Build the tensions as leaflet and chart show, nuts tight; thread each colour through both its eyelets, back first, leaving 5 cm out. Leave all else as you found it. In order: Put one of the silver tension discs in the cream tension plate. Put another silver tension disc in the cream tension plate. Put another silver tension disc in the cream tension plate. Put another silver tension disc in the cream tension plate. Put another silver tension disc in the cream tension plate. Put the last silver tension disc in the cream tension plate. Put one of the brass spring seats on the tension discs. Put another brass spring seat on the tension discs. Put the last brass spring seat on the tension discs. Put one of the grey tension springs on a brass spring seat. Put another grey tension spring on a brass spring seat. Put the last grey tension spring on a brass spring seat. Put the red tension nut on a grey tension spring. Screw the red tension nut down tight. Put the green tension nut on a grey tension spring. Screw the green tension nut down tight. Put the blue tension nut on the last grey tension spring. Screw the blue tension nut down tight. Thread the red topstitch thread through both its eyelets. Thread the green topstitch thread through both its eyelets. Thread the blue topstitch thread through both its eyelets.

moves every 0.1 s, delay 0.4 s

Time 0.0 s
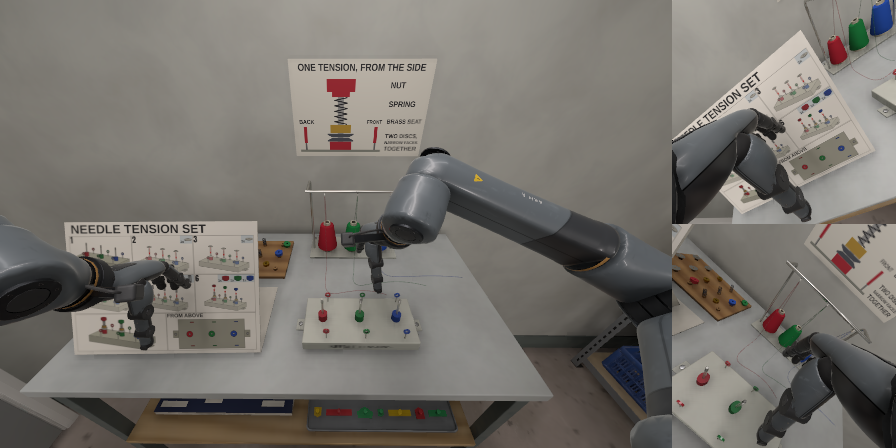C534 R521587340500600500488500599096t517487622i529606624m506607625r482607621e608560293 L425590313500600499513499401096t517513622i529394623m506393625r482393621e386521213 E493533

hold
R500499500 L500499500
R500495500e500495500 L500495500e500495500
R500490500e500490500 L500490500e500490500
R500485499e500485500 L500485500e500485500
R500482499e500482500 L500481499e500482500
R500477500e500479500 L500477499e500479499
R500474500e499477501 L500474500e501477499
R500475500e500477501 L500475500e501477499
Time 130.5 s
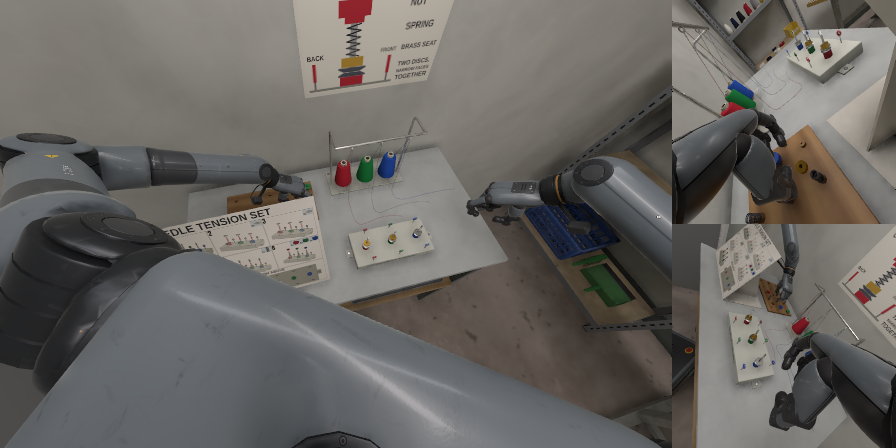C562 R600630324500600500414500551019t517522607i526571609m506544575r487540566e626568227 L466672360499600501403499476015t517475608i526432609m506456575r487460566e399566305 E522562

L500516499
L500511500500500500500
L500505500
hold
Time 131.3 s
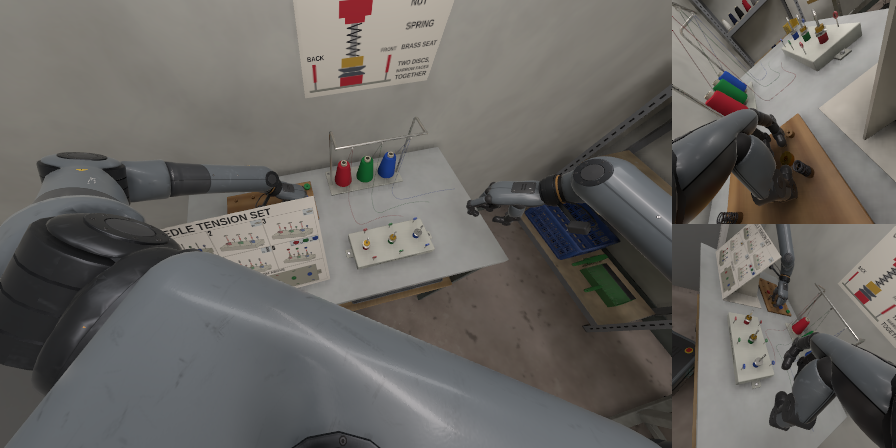C562 R600630324500600500414500551019t517522607i526571609m506544575r487540566e626568227 L466683360500600500403500476015t517475608i526432609m506456575r487460566e402574305 E522562

Li500505500
Li500505500
L500500500t500502500i500505500
Lt500504500i500505500
Lt500501499i500501499
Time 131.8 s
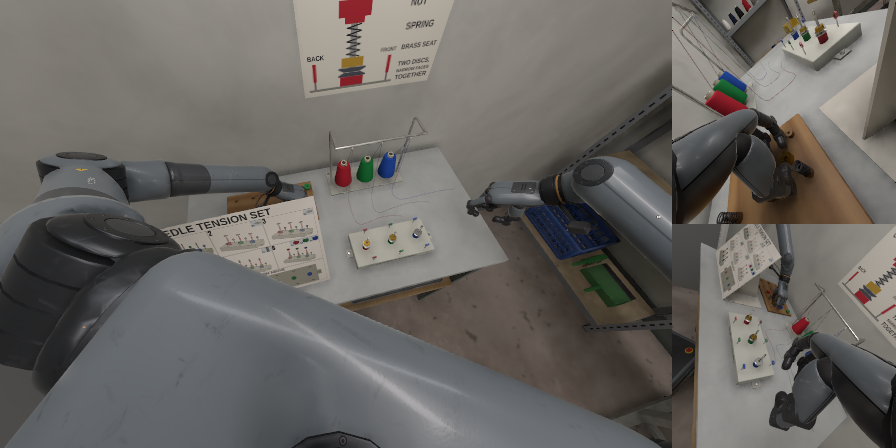C562 R600630324500600500414500551019t517522607i526571609m506544575r487540566e626568227 L466683360500600500403500476008t517471608i525436609m506456575r487460566e402574305 E522562

Lt500497499i500502498m500500499r500500499
Lt501494499i500503498m500500497r500500497
hold
Lt501495498i500504498m500500497r500500497
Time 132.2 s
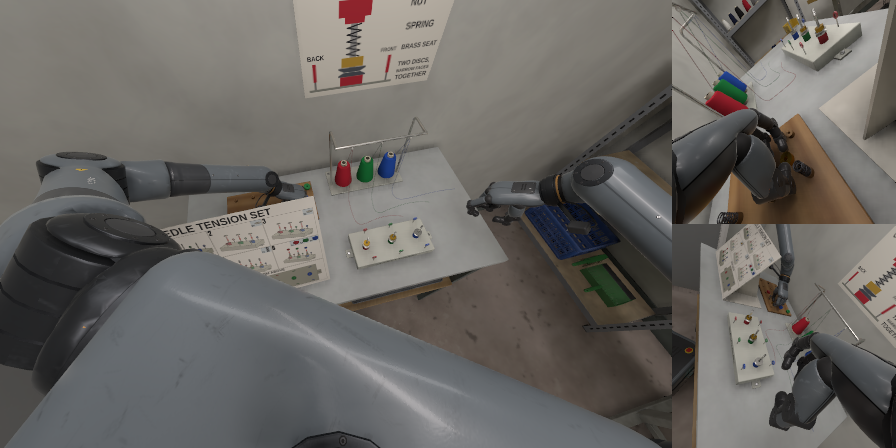C562 R600630324500600500414500551019t517522607i526571609m506544575r487540566e626568227 L466683360500600500403500476007t517473608i525442609m506456575r487460566e402574305 E522562

Lt501494498i500506498m500500497r500500497
Lt501493498i500507497m500500497
Lm500500497r500500497
L500499500
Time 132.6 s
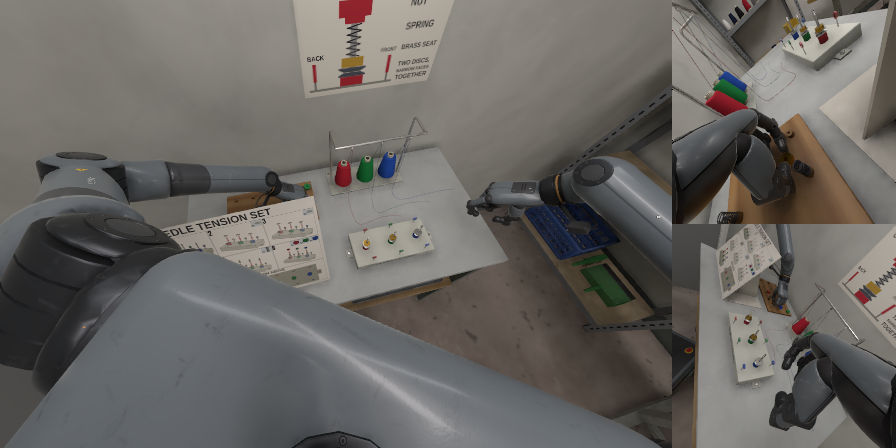C562 R600630324500600500414500551019t517522607i526571609m506544575r487540566e626568227 L466683360500600500403500475006t517471608i525441609m506456572r487460564e402574305 E522562

L500493500t502493497m500500497r500500497e499492503
L500486501
L500479500498499501500
L502473498495499502500m500500497r500499499
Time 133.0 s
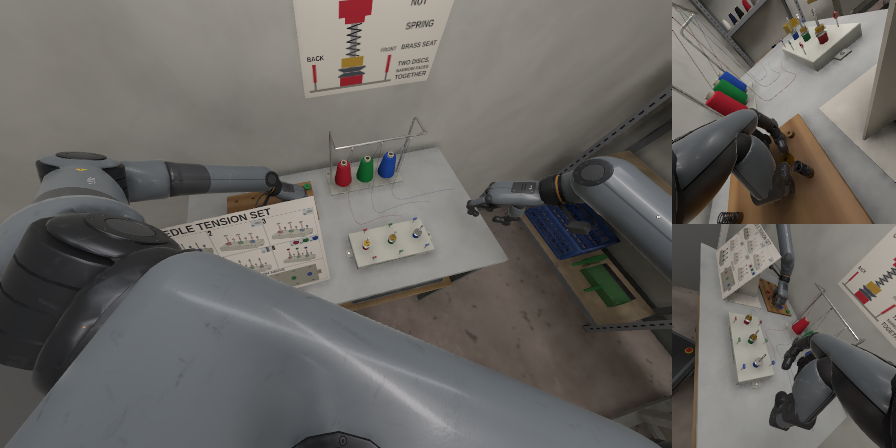C562 R600630324500600500414500551019t517522607i526571609m506544575r487540566e626568227 L466683360500600500403500475005t516471608i525442609m506456569r487460560e402574306 E522562

L508463497492499504500
L515457494490498506500
L526460490489496506500m500499499r500499499
L536468486489494505500
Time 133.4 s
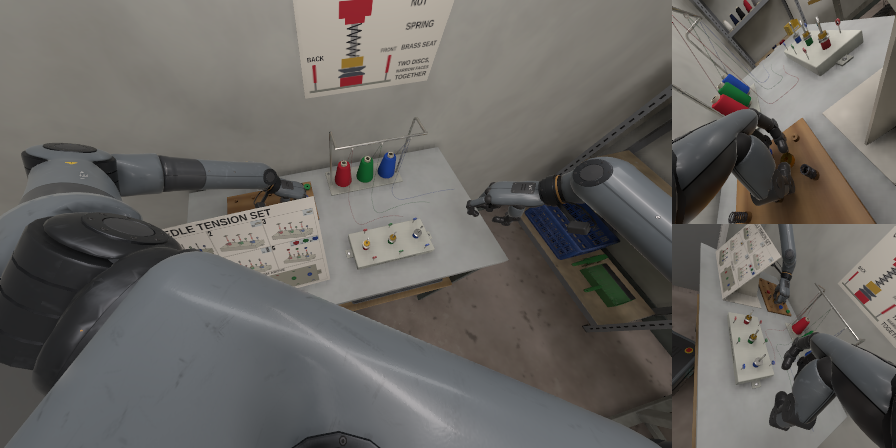C562 R600630324500600500414500551019t517522607i526571609m506544575r487540566e626568227 L466676360499600498403499475005t516471608i525442609m506456566r487460558e400567306 E522562

L544477486492493504500
L548484487495492503500
L550489487497491502500
L551492488499490501500e519514513
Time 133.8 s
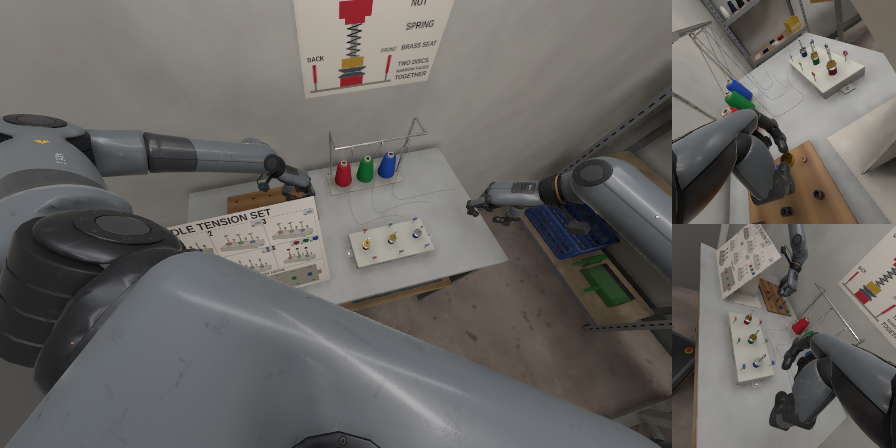C562 R600630324500600500414500551019t517522607i526571609m506544575r487540566e626568227 L475659356492598483405487471005t517470608i525442609m506455563r487458557e401559310 E522562

L551494489501490501500
L552495489502490500500
L552495489503489499500
L550496490504489499500
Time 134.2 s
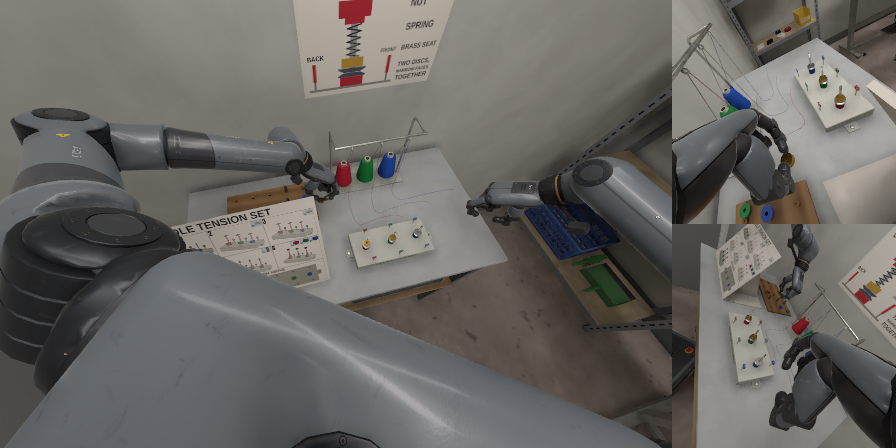C562 R600630324500600500414500551019t517522607i526571609m506544575r487540566e626568227 L495653350490596475410480461005t517470608i525442609m506455563r487458557e408564315 E522562

L551496490505489499500
L551495489505489499500
L551494488506489499500e540523505
L551494488506489499500e544520504
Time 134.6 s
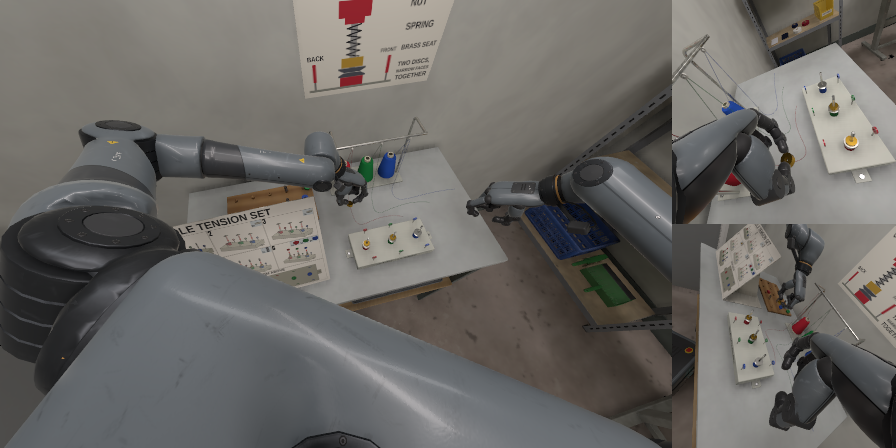C562 R600630324500600500414500551019t517522607i526571609m506544575r487540566e626568227 L518650346493597477417481447005t517470608i525442609m506455563r487458557e420575319 E522562

L551495487507489499500e547519500
L550495486507488499500
L549499484508488499500
L546506483508488500500
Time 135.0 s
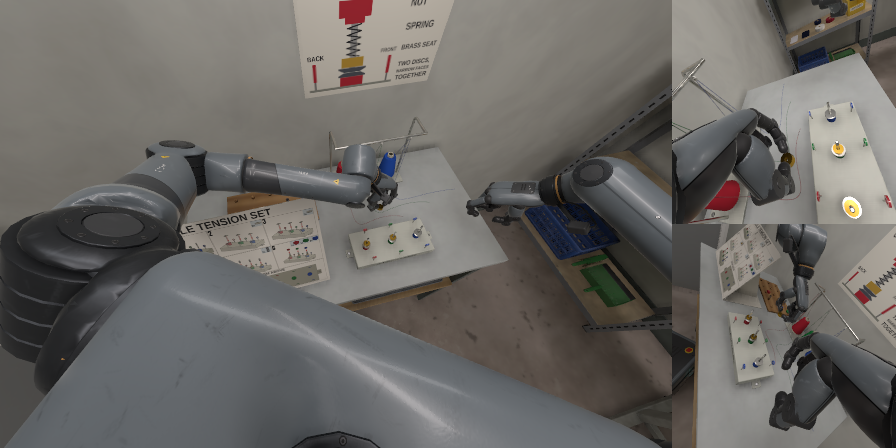C562 R600630324500600500414500551019t517522607i526571609m506544575r487540566e626568227 L541648341497599484427487433005t517470608i525442609m506455563r487458557e437585321 E522562

L533517487507489500500
L519525492505492499500e526510488
L506525496502496499500
L500519499
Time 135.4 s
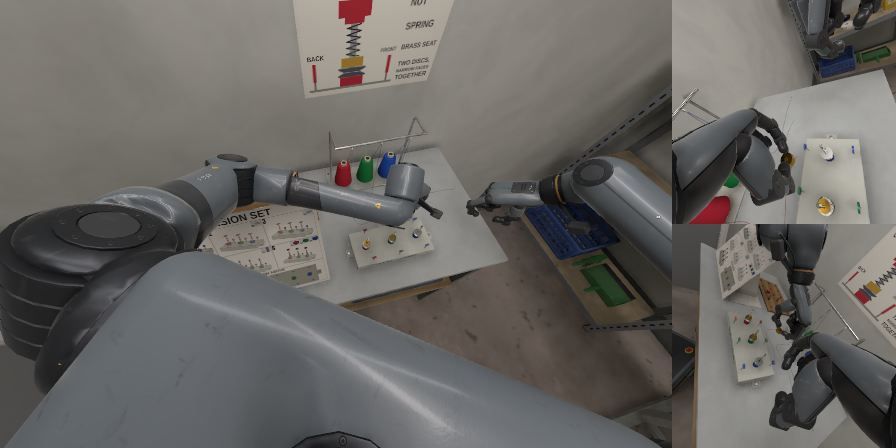C562 R600630324500600500414500551019t517522607i526571609m506544575r487540566e626568227 L562647336499600494440495420005t517470608i525442609m506455563r487458557e460593318 E522562

L498511500500500500500
hold
hold
hold
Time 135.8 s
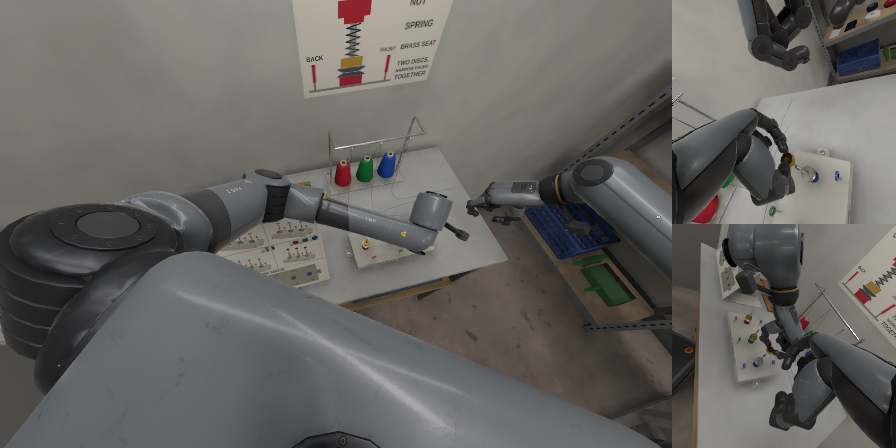C562 R600630324500600500414500551019t517522607i526571609m506544575r487540566e626568227 L570656333500600500448500414005t517470608i525442609m506455563r487458557e466596314 E522562

L499501501
L499502502
L499504501
L500506500
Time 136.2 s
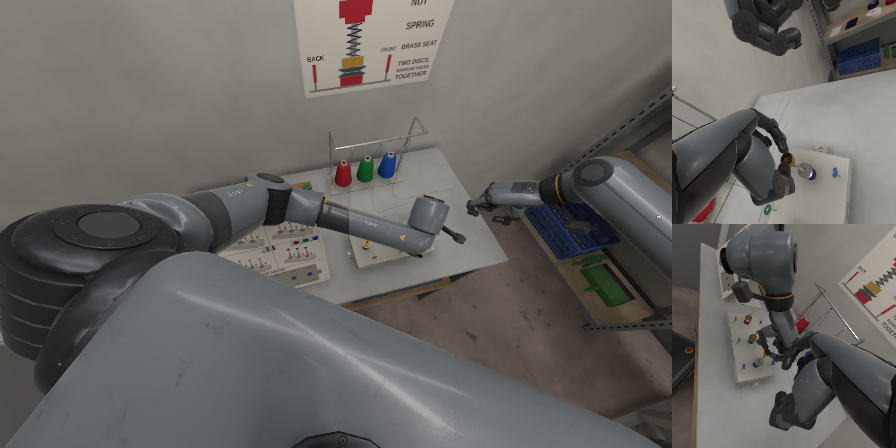C562 R600630324500600500414500551019t517522607i526571609m506544575r487540566e626568227 L570658333500600500448500414005t517470608i525442609m506455563r487458557e467596314 E522562

L500506500
L500504500
L500504500
L500504500
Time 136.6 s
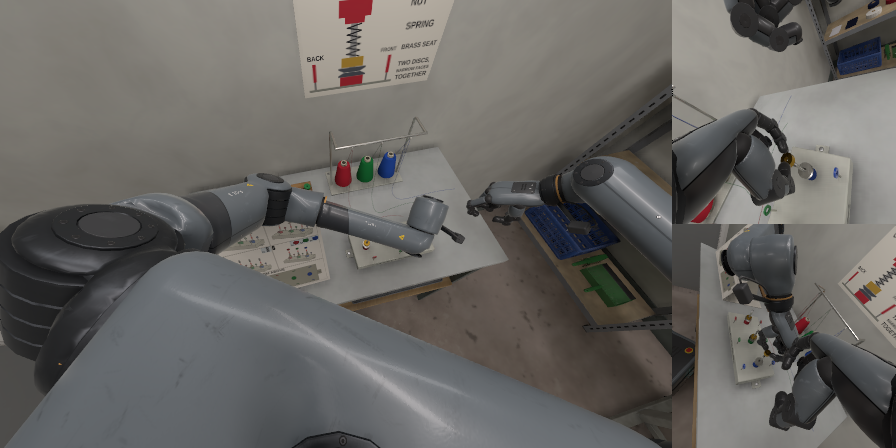C562 R600630324500600500414500551019t517522607i526571609m506544575r487540566e626568227 L570659333500600500448500414005t517470608i525442609m506455563r487458557e467597313 E522562

hold
hold
hold
L500511500
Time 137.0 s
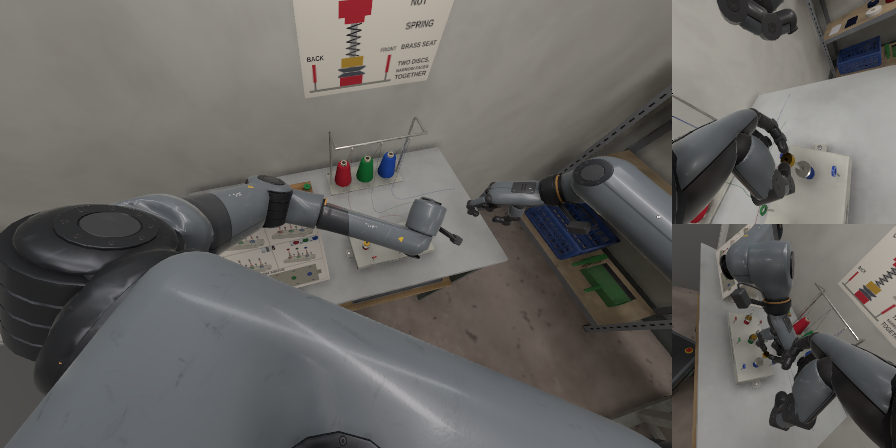C562 R600630324500600500414500551019t517522607i526571609m506544575r487540566e626568227 L570662333500600500448500414005t517471608i525442609m506455563r487458557e467597313 E522562

L499522500
L500523500
L500516500t502495498i499505497r500499500
L500508500t501498499i500502499
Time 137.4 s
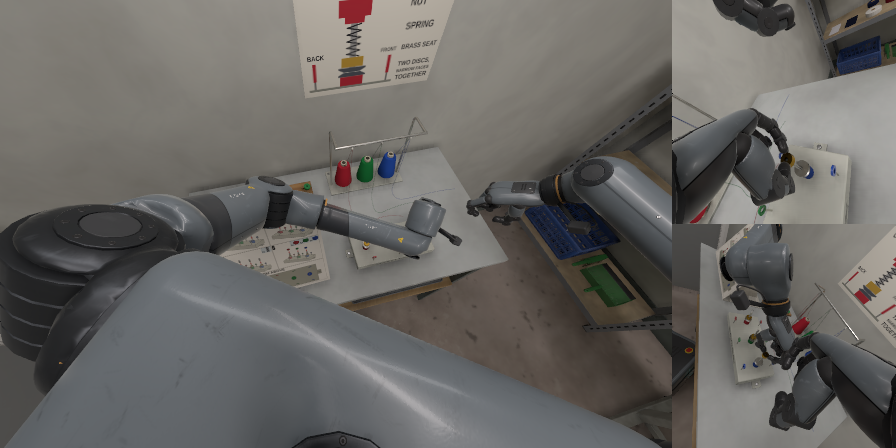C562 R600630324500600500414500551019t517522607i526571609m506544575r487540566e626568227 L570664333500600500448500414005t517471608i525442609m506455563r487458557e467598312 E522562

Lt500501500i500499500r500501500
Lt500502500i500498500r500501500
Lt500503500i500497500
Lt500505500i501493500m500501503r500501503
